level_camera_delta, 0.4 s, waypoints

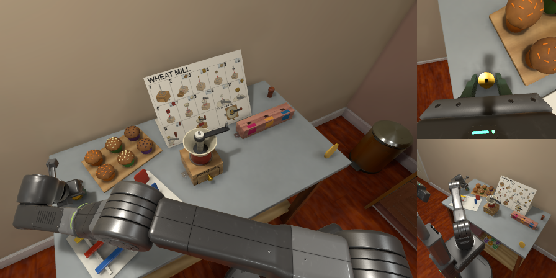R -489 742 334, -14 93 35, 93 0 37, 41. Base. Camera 764, -1 79 62, 100 1 0

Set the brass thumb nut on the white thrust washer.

R501495500500500500490 B500500500
